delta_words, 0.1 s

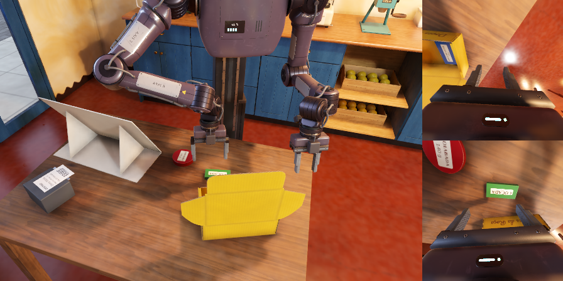R 0 731 800, 1 99 -16, 100 0 10, 106. L 318 682 689, 3 97 -26, 100 0 9, 48. Base. Camera 844, 0 63 77, 100 -1 0

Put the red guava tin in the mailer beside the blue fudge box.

R left 29 down 5 away 38 tipnear 1 L right 0 B500500500
